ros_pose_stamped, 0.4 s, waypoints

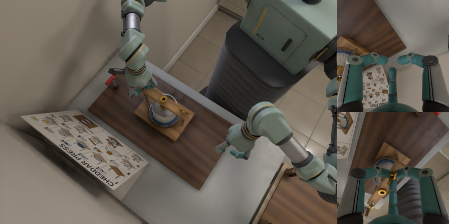R 533 -207 203, 1 0 -100, -95 -31 -1, 11, tips 0 -15 132, 11 6 131, -11 7 131. L 439 177 200, 29 -3 -96, -16 98 -8, 24, tips 0 20 132, 18 -11 132, -17 -10 132. Base. Camera 705 174 1031, -22 -27 -94, -78 63 0
right_pose: {position: {x: 0.5332, y: -0.2066, z: 0.2034}, orientation: {x: -0.808, y: 0.589, z: -0.004, w: 0.002}}
right_gripper: {position: 0.0113}
right_thumb: {thumb_x: 0.0000, thumb_y: -0.0151, thumb_z: 0.1317}
right_index: {index_x: 0.0109, index_y: 0.0063, index_z: 0.1312}
right_middle: {middle_x: -0.0113, middle_y: 0.0068, middle_z: 0.1315}
left_pose: {position: {x: 0.4393, y: 0.1767, z: 0.2004}, orientation: {x: -0.085, y: 0.986, z: -0.027, w: 0.143}}
left_gripper: {position: 0.0245}
left_thumb: {thumb_x: 0.0000, thumb_y: 0.0199, thumb_z: 0.1324}
left_index: {index_x: 0.0178, index_y: -0.0105, index_z: 0.1323}
left_middle: {middle_x: -0.0173, middle_y: -0.0103, middle_z: 0.1323}
base: {forward: 0.0000, left: 0.0000, turn_left: 0.000}

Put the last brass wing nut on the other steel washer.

right_pose: {position: {x: 0.5129, y: -0.2159, z: 0.2074}, orientation: {x: -0.808, y: 0.589, z: 0.000, w: -0.001}}
right_gripper: {position: 0.0000}
right_thumb: {thumb_x: 0.0000, thumb_y: -0.0102, thumb_z: 0.1287}
right_index: {index_x: 0.0063, index_y: 0.0036, index_z: 0.1282}
right_middle: {middle_x: -0.0072, middle_y: 0.0020, middle_z: 0.1278}
left_pose: {position: {x: 0.4389, y: 0.1775, z: 0.2008}, orientation: {x: -0.083, y: 0.986, z: -0.026, w: 0.143}}
left_gripper: {position: 0.0252}
left_thumb: {thumb_x: 0.0000, thumb_y: 0.0198, thumb_z: 0.1324}
left_index: {index_x: 0.0185, index_y: -0.0107, index_z: 0.1324}
left_middle: {middle_x: -0.0178, middle_y: -0.0105, middle_z: 0.1322}
base: {forward: 0.0003, left: 0.0003, turn_left: 0.000}
